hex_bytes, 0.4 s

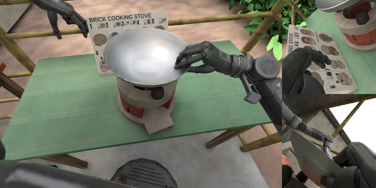R 119 289 306, -82 52 24, -52 -85 4, 0, tips 16 39 124, 21 51 126, 4 51 124, -12 50 121, -27 50 109. L -277 283 486, 0 100 0, -98 0 -18, 85, tips 15 4 125, 24 -96 126, 6 -96 125, -10 -40 66, -21 -39 60. Base. Head 11 52. Camera 1342, -1 82 57, 100 1 0

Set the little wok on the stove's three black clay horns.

80576785783B805802FFF8008008008008008008008008008008008008008008008008008008008008001CF800800800800800800800800800800800800800800800800800800800800
